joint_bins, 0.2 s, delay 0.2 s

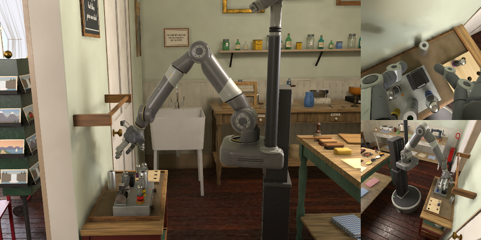R joints 5 29 14 116 101 -22 16, 688 7 996, 55 -17 -82, -29 -96 0, 60, tips 0 -43 176, 30 124 157, 0 40 178, -30 124 157. Torso joints 810. Base. Camera 15 1673 1540, 21 -96 -20, -98 -21 -1

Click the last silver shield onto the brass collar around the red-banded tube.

146 148 140 113 73 127 163 101 128 128 128 128 128 128 128 128 128 128 128 128 128 128 128 128
